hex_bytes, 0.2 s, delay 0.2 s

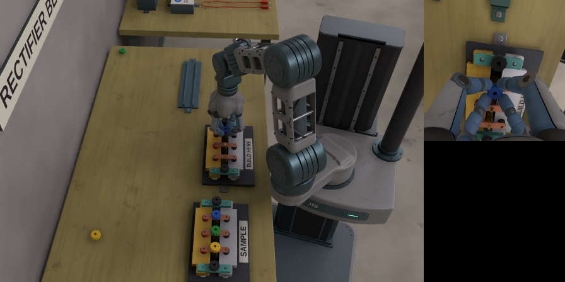R 54 1050 993, 0 100 0, 77 0 -64, 21, tips 0 -18 157, 20 0 157, 0 21 156, -20 0 157. Base. Camera 1122, 1 75 67, 100 -1 0

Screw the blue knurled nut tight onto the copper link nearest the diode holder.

8007FE7F48087F7811F6B800800800800800800800800800800800800800800800
